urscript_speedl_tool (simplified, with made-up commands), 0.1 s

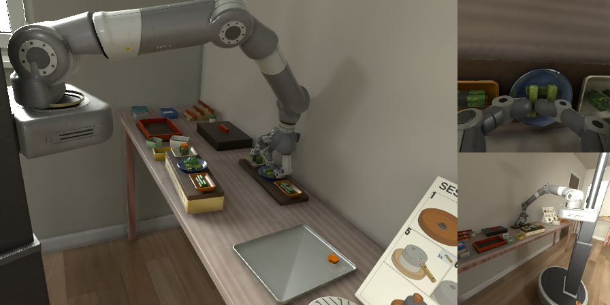R 212 537 1079, -6 99 13, -41 -14 90, 4, tips 0 -15 158, 30 116 164, 0 12 161, -30 116 165. Base. Camera 580, 4 40 91, 100 -9 0

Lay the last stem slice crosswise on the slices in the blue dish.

speedl(in_tool([0.000, 0.000, 0.000, 0.00, 0.00, 0.00]), a=5)
rq_move(255)
set_thumb([0.000, 0.000, 0.000])
set_index([0.000, 0.000, 0.000])
set_middle([0.000, 0.000, 0.000])
set_ring([0.000, 0.000, 0.000])
set_base([0.000, 0.000, 0.00])
